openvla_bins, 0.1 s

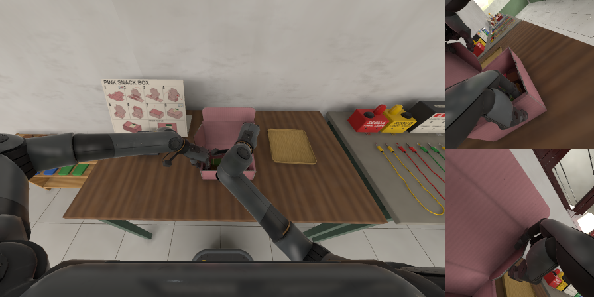R 109 -51 633, 29 11 95, 26 -96 3, 20, tips 17 21 124, 26 71 125, 6 44 75, -13 40 67. L -92 84 692, 4 61 79, -100 6 0, 0, tips 16 -36 124, 24 -56 123, 6 -46 61, -13 -42 57. Base. Head 0 52. Camera 1427, 0 -62 -78

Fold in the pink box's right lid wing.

131 129 128 127 119 116 52 128 128 127 128 128 128 128 128 128 128 128 128 128 128 128 128 128 128 0 128 128 128 128 128 128 128 128 128 128 128 128 128 128 128 128 128
